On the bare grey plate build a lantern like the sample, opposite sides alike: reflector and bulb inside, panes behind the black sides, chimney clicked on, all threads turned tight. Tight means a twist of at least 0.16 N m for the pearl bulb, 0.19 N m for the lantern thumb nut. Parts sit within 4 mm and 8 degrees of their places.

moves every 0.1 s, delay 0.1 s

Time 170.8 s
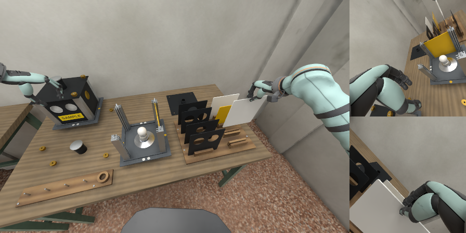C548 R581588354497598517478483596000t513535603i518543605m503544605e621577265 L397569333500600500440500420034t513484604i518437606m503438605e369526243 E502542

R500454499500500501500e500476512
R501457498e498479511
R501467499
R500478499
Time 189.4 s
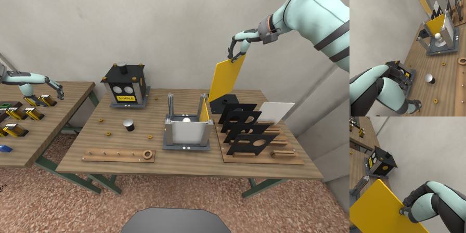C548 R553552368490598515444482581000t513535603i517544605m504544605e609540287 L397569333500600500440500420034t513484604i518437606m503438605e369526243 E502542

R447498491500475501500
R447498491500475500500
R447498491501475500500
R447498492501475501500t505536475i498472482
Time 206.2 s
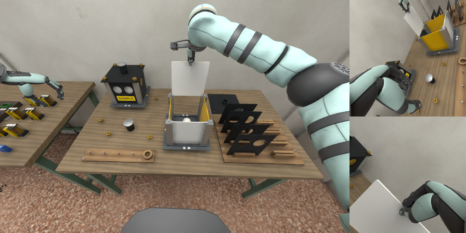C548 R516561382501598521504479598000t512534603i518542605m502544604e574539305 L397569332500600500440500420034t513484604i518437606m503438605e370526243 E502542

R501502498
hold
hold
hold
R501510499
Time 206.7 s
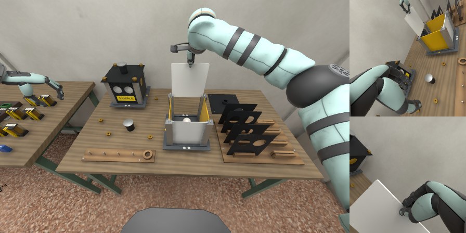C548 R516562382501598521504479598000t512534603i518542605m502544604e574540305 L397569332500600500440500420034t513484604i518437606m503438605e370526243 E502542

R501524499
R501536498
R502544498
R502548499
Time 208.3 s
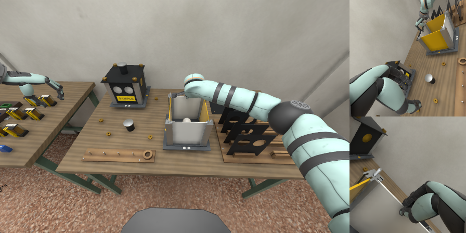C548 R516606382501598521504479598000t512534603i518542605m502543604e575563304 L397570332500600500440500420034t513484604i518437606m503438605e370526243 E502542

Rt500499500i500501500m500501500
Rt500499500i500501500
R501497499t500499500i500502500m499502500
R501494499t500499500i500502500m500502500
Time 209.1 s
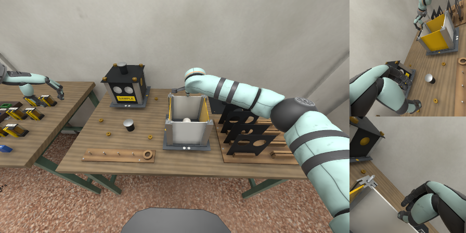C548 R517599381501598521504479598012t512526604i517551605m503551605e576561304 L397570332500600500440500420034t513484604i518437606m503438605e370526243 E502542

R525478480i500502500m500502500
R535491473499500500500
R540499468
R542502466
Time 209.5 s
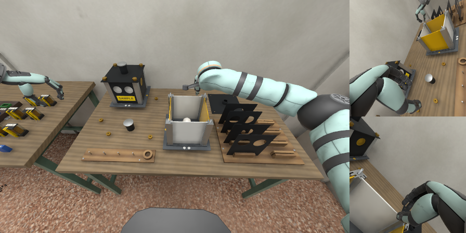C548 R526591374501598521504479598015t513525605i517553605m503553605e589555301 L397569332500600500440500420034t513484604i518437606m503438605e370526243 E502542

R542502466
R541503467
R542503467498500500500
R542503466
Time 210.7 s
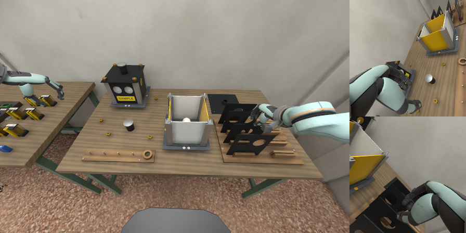C548 R579596331501598519504481598015t513525605i517554605m503553605e631540250 L397569333500600500440500420034t513484604i518437606m503438605e369526244 E502542

R516523487
R507519494
R501510498
R500503499
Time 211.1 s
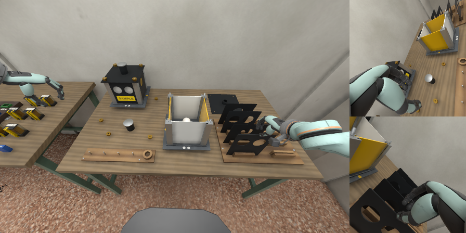C547 R586606325500598518504482598015t513525605i517554605m503553605e632539243 L397569333500600500440500420034t513484604i518437606m503438605e369527244 E502542

R500499499
hold
hold
hold
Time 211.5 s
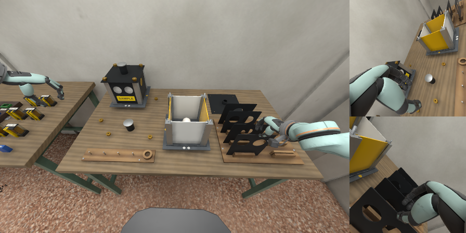C547 R586607325501598518504482598015t513525605i517554605m503553605e632540243 L397569333500600500440500420034t513484604i518437606m503438605e369527244 E502542

R500499500
R499499500
hold
hold
hold
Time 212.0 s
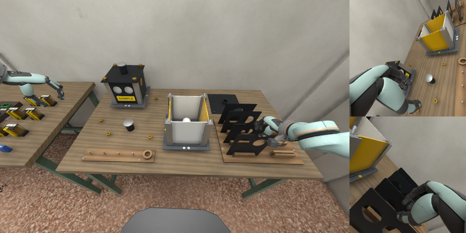C547 R586607326501598518504482598015t513525605i517554605m503553605e632540244 L397569333500600500440500420034t513484604i518437606m503438605e369527244 E502542

R501505499
R502511499
R502512498
R501510498499500500500t500505499i500499500m501498500
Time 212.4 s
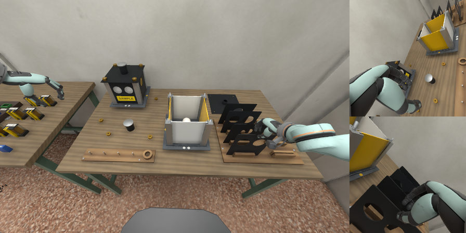C547 R587610326501598518504482598015t513525605i517554605m503553605e632541244 L397569333500600500440500420034t513484604i518437606m503438605e369527244 E502542

R500505499t500507499i500497500m501496500
R500502499t500506500
Rt500504500i500496500m500496500
Rt500504500i500496500m500496500
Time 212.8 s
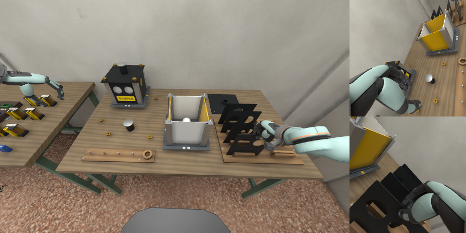C547 R587613325501599517504483598007t513531605i517551605m504550605e632543245 L397569333500600500440500420034t513484604i518437606m503438605e369527244 E502542

Rt500505500i500496500m500496500
Ri500496500m500496500
Rt499500500i500496500m500499500
Ri500496500m500501500
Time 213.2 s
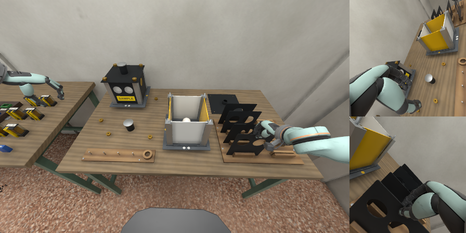C547 R587613325501599517504483598000t513534605i517547605m504547605e632543245 L397569333500600500440500420034t513484604i518437606m503438605e369527244 E502542

Rt501511496i500496498m500497498
R500497499t504529486i499486492m500491495
R500488499t507541473i498476485m501486492
R500476499t507541469i499473482m501484491
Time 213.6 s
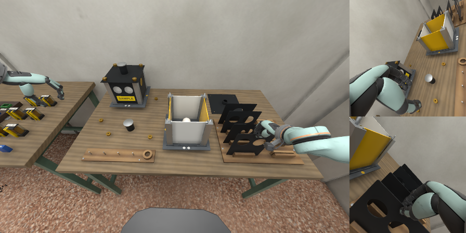C548 R586612325501599517504483598000t512537604i516546605m503546605e632543245 L397569333500600500440500420034t513484604i518437606m503438605e369527244 E502542

R501463499t508539470
R500454499
R500450499t507538471
R500450499
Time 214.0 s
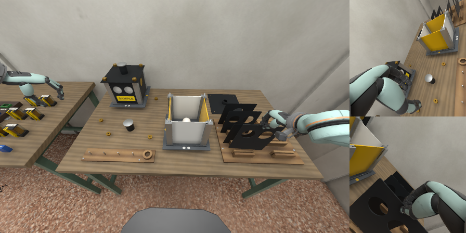C547 R587596325501599517504483598000t513538604i517546605m503546605e632535241 L397569333500600500440500420034t513484604i518437606m503438605e369527244 E502542

R500451499
R500452499
R500454499
R500457499
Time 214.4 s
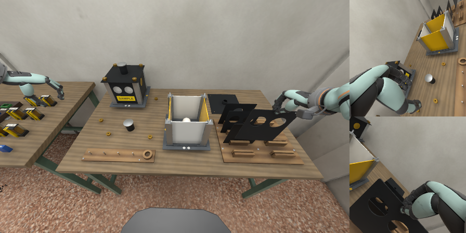C547 R587577325501599517504483598000t513538604i517546605m503546605e630528236 L397569333500600500440500420034t513484604i518437606m503438605e369527244 E502542

R500467499
R500478499
R500488499
hold
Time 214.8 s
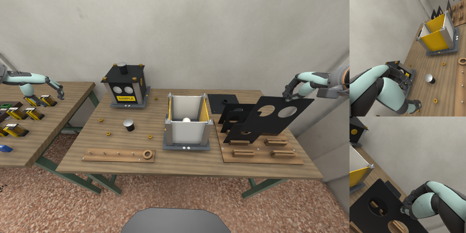C547 R586563325501599517504483598000t513538604i517546605m503546605e629526234 L397569333500600500440500420034t513484604i518437606m503438605e369527244 E502542

hold
hold
hold
R497495502
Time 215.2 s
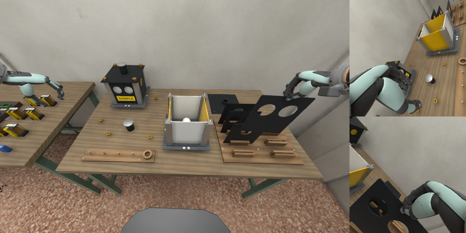C547 R586562325501599517504483598000t513538604i517546605m503546605e629526234 L397569333500600500440500420034t513484604i518437606m503438605e369527244 E502542

R492490506501500500500
R483484513
R476480519e496510543
R469480524501499500500t506538472i498472482m501483490
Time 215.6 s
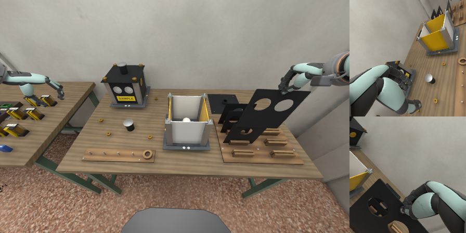C547 R581558330500598517504483598000t513538604i517546605m503546605e630528242 L397569333500600500440500420034t513484604i518437606m503438605e369527244 E502542

R464482528501499499500
R462487530
R461492530
R460495529502499500500
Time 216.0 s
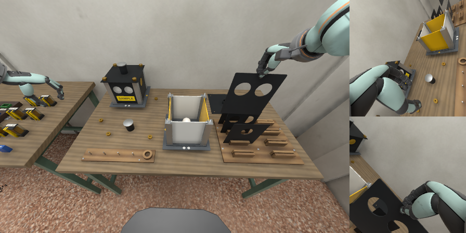C548 R566552343501598517503483598000t513538604i518546605m504546605e624532265 L397569333500600500440500420034t513484604i518437606m503438605e369526243 E502542

R460497529
R461499530
R461499531501499500500
R461499531502499499500
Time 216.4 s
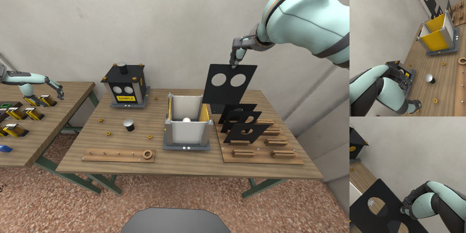C548 R548551357501598518502482598000t513538604i518546605m504546605e610533284 L397569333500600500440500420034t513484604i518437606m503438605e369526243 E502542

R462499531
R462499531502499500500
R462499530
R465500528
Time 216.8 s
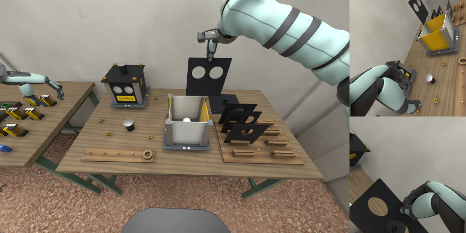C548 R533551369503598519500481598000t513538604i518546605m504546605e592534298 L397569332500600500440500420034t513484604i518437606m503438605e369526243 E502542

R469503526
R476506520502499500500
R485509513
R494509507
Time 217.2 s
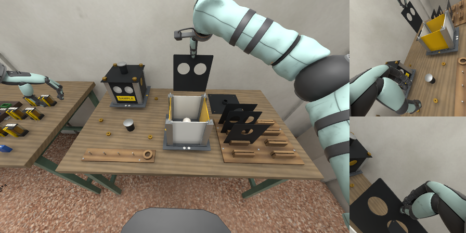C548 R518554381503598520499480598000t513538604i518546605m504546605e575535304 L397570332500600500440500420034t513484604i518437606m503438605e370526243 E502542

R499507502
R501503499
hold
R501499499
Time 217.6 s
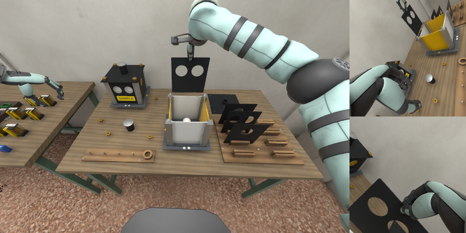C548 R516557383503598521499479598000t513538604i518546605m504546605e572537305 L397569332500600500440500420034t513484604i518437606m503438605e370526243 E502542

hold
hold
hold
R503498498
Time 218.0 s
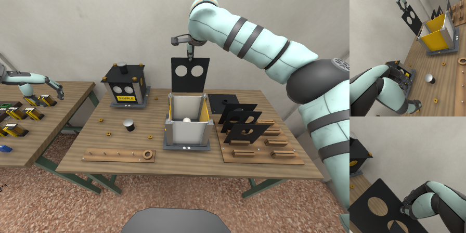C548 R516557383503598521499479598000t513538604i518546605m504546605e572537305 L397569332500600500440500420034t513484604i518437606m503438605e370526243 E502542

R503498497t505537473m501483489
hold
hold
hold
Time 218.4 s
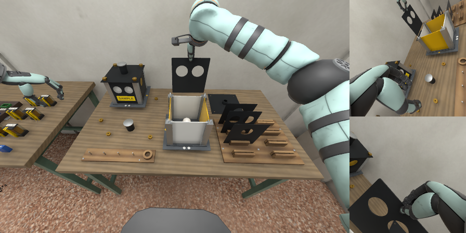C548 R517557383503598521499479598000t513538604i518546605m503546605e573537305 L397569332500600500440500420034t513484604i518437606m503438605e370526243 E502542

R501499498
R500502498
R500505498
R500506498500499500500
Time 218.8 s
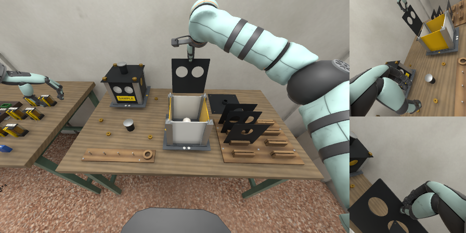C548 R516558383503598521499479598000t513538604i518546605m503546605e573538305 L397569332500600500440500420034t513484604i518437606m503438605e370526243 E502542

R501506498
R502506499
R502504499
R501502498
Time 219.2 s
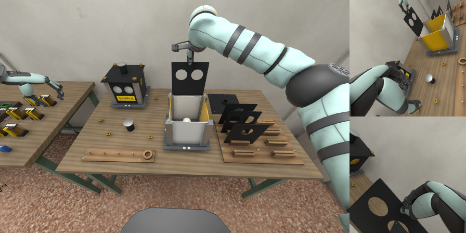C548 R516562383503598521498479598000t513538604i518546605m503546605e573540305 L397569332500600500440500420034t513484604i518437606m503438605e370526243 E502542

hold
hold
hold
R501509499
R501521499
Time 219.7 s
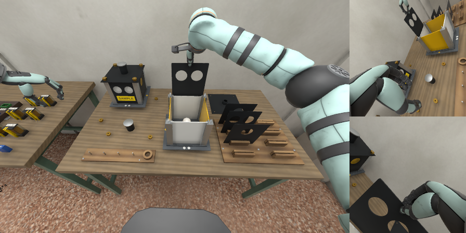C548 R516562383503598521498479598000t513538604i518546605m503546605e574540305 L397569332500600500440500420034t513484604i518437606m503438605e370526243 E502542

R501533499
R502541498e504521500
R502546498500500501500e504522500
R501545498
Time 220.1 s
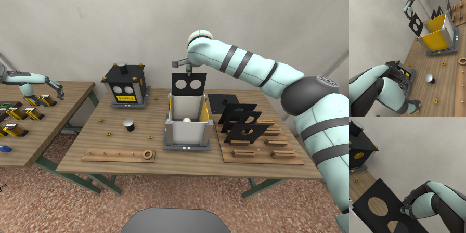C548 R516574383503598521499479598000t513538604i518546605m503546605e575547305 L397569332500600500440500420034t513484604i518437606m503438605e370526243 E502542

R501542498
R501536498
R501526498
R501517499t505537474m501482489
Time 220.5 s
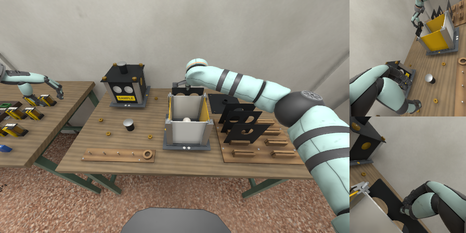C548 R516594383502598521499480598000t513538604i518546605m503546605e576557305 L397569332500600500440500420034t513484604i518437606m503438605e370526243 E502542

R501511499
R501507498
R501503498
hold
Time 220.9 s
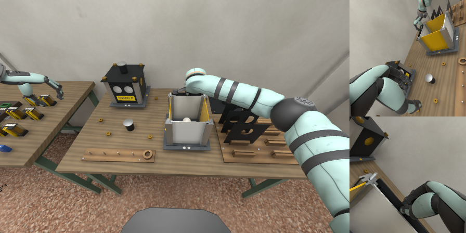C548 R516602383502598521499479598000t513538604i518546605m504546605e576561304 L397569332500600500440500420034t513484604i518437606m503438605e370526243 E502542

hold
Rt502521490i499485493m500491495
R501497498t499500500i500499500m500499500
Rt500499500i501501500m500501500
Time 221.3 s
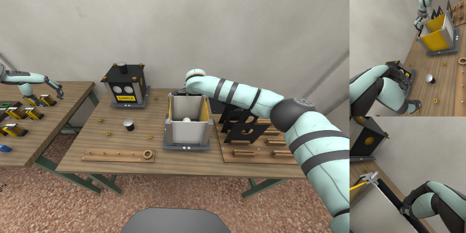C548 R516602383502598521499479598000t513538604i517546605m504546605e576561304 L397569332500600500440500420034t513484604i518437606m503438605e370526243 E502542

Rt501499500i503501500m500501500
R501496498t500498499i501501499m500502499
R501493498t500497500i500502500m500502500
R502485498t500490500i500506500m500506500
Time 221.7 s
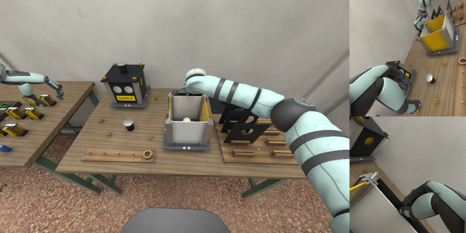C548 R516602383502598521499479598000t513536604i518549605m505548605e576561304 L397569332500600500440500420034t513484604i518437606m503438605e370526243 E502542

R504478497t500493500i500504500m499503500
R513476492t500492500i500505500m499504500
R524477486i500502500m499501500e525487494
R535487479500501501500i500500501e536490488
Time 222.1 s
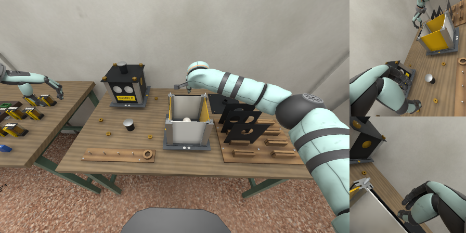C548 R519594381502598521499479598012t513528604i518553605m504552605e579557304 L397569332500600500440500420034t513484604i518437606m503438605e370526243 E502542

R543497474499501501500i500499500
R546502471i500499500
R546503471499501500500
R546503472
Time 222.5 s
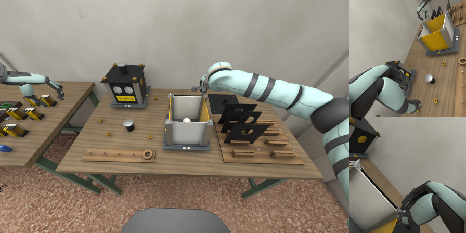C548 R535592371501598521500479598015t513525604i518553605m503553605e597555296 L397569332500600500440500420034t513484604i518437606m503438605e369526243 E502542

R546503472498501500500
R546503472
R546503472499501500500
R546503471499502501500
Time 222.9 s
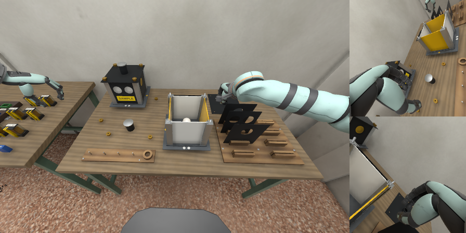C548 R555594359501598520501480598015t513525604i518553605m503553605e614553282 L397570333500600500440500420034t513484604i518437606m503438605e369526243 E502542

R546503471
R546503472
R544505473498501500500
R538513476
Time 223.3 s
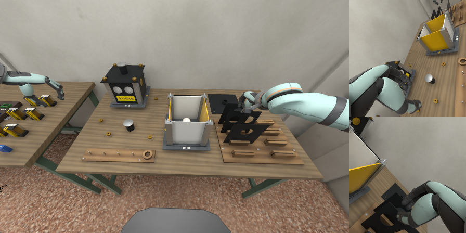C548 R572595349501598519502481598015t513525604i518553605m503553605e627548264 L397569333500600500440500420034t513484604i518437606m503438605e369526243 E502542

R530521481
R517522489
R507519496
R502511499
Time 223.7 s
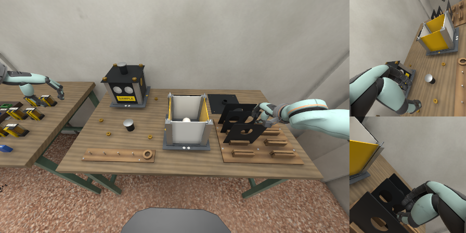C547 R587602340501598518503482598015t513525604i518553605m503553605e631545252 L397569333500600500440500420034t513484604i518437606m503438605e369527244 E502542

hold
hold
hold
hold
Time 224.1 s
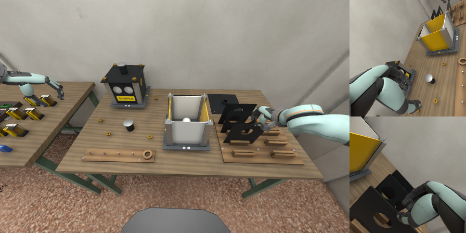C548 R587607339501598517503483598015t513525604i518553605m503553605e631546252 L397569333500600500440500420034t513484604i518437606m503438605e369527244 E502542

hold
R499499500
hold
hold
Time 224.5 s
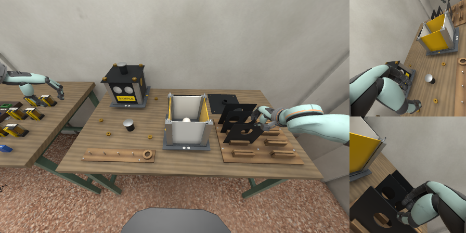C547 R587607339501598517503483598015t513525604i518553605m503553605e631547252 L397569333500600500440500420034t513484604i518437606m503438605e369527244 E502542

R500498499
hold
R500499499
R500505499e500500502
R501511499
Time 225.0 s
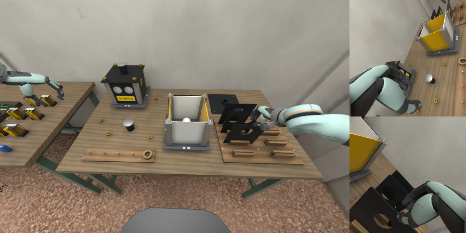C547 R587607339501598517503483598015t513525604i518553605m503553605e631547253 L397569333500600500440500420034t513484604i518437606m503438605e369527244 E502542

R501512499
R500510499t500501501i500498500m500497500
R500506499t500503501i500495500m500495500
Rt500504500m500495500
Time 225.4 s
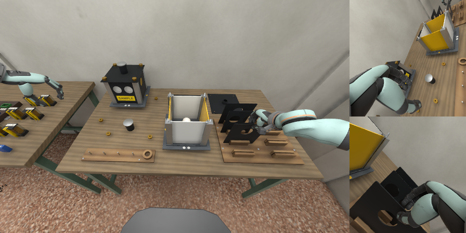C548 R587612339501598517503483598014t513525604i518553605m503552605e631548253 L397569333500600500440500420034t513484604i518437606m503438605e369526243 E502542

Rt500505500i500495500m500495500
R500499499t500505500i500495500m500495500
Rt500505500i500495500m500495500
Rt500505500i500495500m500495500
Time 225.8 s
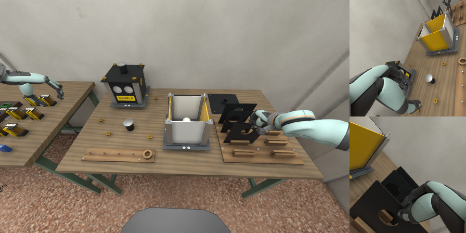C548 R587612339501598517503483598003t513531605i518547606m503546606e631549254 L397569333500600500440500420034t513484604i518437606m503438605e369526244 E502542

Rt499505500i500496500
Rt500509497i499494498m500497498
Rt503526486i498484491m501491494
R500497499t506538473i498475483m501486490
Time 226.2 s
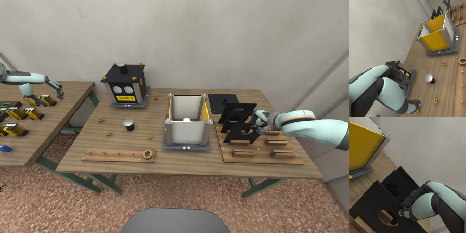C548 R587612339501598517503483598000t513533605i518544606m503544606e631549254 L397569333500600500440500420034t513484604i518437606m503438605e369526244 E502542

R500488499t507540470i497473481m501485490
R500476499i497473482m501484490
R500463499t507539472
R500454498
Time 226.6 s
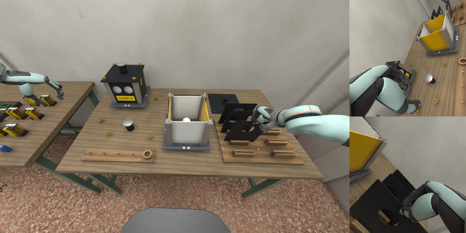C548 R587607339501598518503482598000t513535604i518543605m504543605e631546253 L397569332500600500440500420034t513484604i518437606m503438605e369526243 E502542

R500450498i497472481
R500450499
R500451500
R501452500
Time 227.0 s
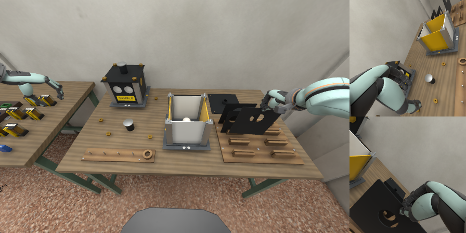C548 R587585339501598517503482598000t513535604i518543605m503543605e631537249 L397569333500600500440500420034t513484604i518437606m503438605e369526244 E502542

R501453499
R500457498
R500467499
R500478499
